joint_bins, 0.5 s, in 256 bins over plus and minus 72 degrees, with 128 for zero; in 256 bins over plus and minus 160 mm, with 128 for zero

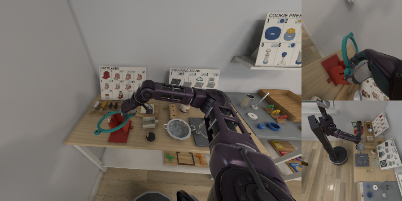R joints 75 48 -75 112 81 -57 -21, 489 -66 1023, 24 -3 -97, 20 98 2, 29, tips 12 18 104, 20 61 106, 5 58 105, -9 36 47, -18 35 42. Torso joints 710. Base. Head -23 42. Camera 128 -35 1438, 68 -29 -67, -39 -92 0

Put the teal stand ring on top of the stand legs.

119 165 136 135 150 132 99 43 128 128 128 128 128 128 128 128 128 128 128 128 128 128 128 129 128 128 128 128 128
